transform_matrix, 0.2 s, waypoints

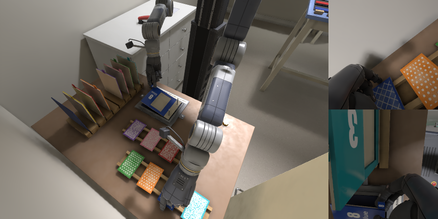R 351 8 53, 50 73 -47, -18 -44 -88, 12, tips 16 33 124, 25 61 125, 7 61 125, -10 42 57, -22 41 52. L 650 346 21, 0 0 -100, -99 -12 0, 63, tips 15 6 125, 15 -99 126, 6 -43 74, -10 -40 66, -21 -39 59. Base. Camera 742 383 571, -48 -38 -79, -63 77 1
right matrix: 0.846 -0.182 0.502 0.351 -0.527 -0.438 0.728 0.008 0.088 -0.880 -0.466 0.053; gripper: 0.012; thumb: 0.016 0.033 0.124; index: 0.025 0.061 0.125; middle: 0.007 0.061 0.125; ring: -0.010 0.042 0.057; little: -0.022 0.041 0.052
left matrix: 0.115 -0.993 0.000 0.650 -0.993 -0.115 0.002 0.346 -0.002 0.000 -1.000 0.021; gripper: 0.063; thumb: 0.015 0.006 0.125; index: 0.015 -0.099 0.126; middle: 0.006 -0.043 0.074; ring: -0.010 -0.040 0.066; little: -0.021 -0.039 0.059
base: 0.000 0.000 0.000

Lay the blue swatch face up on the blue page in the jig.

right matrix: 0.853 -0.187 0.487 0.341 -0.514 -0.468 0.719 -0.013 0.093 -0.864 -0.495 0.057; gripper: 0.016; thumb: 0.015 0.032 0.124; index: 0.024 0.062 0.125; middle: 0.007 0.063 0.126; ring: -0.010 0.040 0.062; little: -0.022 0.040 0.056
left matrix: 0.115 -0.993 0.002 0.650 -0.993 -0.115 -0.002 0.346 0.002 -0.002 -1.000 0.020; gripper: 0.057; thumb: 0.015 0.003 0.125; index: 0.015 -0.095 0.125
